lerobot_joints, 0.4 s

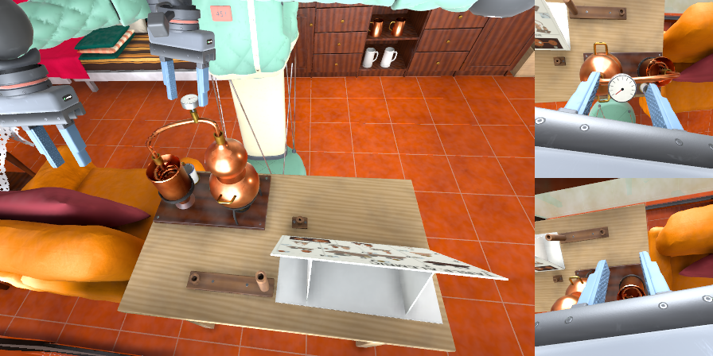R joints 89 54 -72 117 -100 96 61, 741 -241 442, 33 1 -94, 1 -100 -1, 42. L joints 104 30 -84 127 -94 87 81, 588 -54 450, 33 -15 -93, -31 -95 5, 62. Torso joints 707. Camera 1022 148 762, -58 -8 -81, -3 100 -8
{"right_j1.pos": 89.2, "right_j2.pos": 53.6, "right_j3.pos": -71.6, "right_j4.pos": 117.2, "right_j5.pos": -100.2, "right_j6.pos": 96.4, "right_j7.pos": 60.8, "right_grip.pos": 38, "left_j1.pos": 103.7, "left_j2.pos": 29.6, "left_j3.pos": -84.3, "left_j4.pos": 127.0, "left_j5.pos": -93.7, "left_j6.pos": 86.6, "left_j7.pos": 80.7, "left_grip.pos": 57, "t1.pos": 707.0}

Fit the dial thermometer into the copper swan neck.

{"right_j1.pos": 89.2, "right_j2.pos": 53.5, "right_j3.pos": -71.6, "right_j4.pos": 117.2, "right_j5.pos": -100.2, "right_j6.pos": 96.5, "right_j7.pos": 60.9, "right_grip.pos": 38, "left_j1.pos": 106.3, "left_j2.pos": 35.0, "left_j3.pos": -81.0, "left_j4.pos": 128.3, "left_j5.pos": -87.6, "left_j6.pos": 89.9, "left_j7.pos": 78.2, "left_grip.pos": 57, "t1.pos": 706.9}
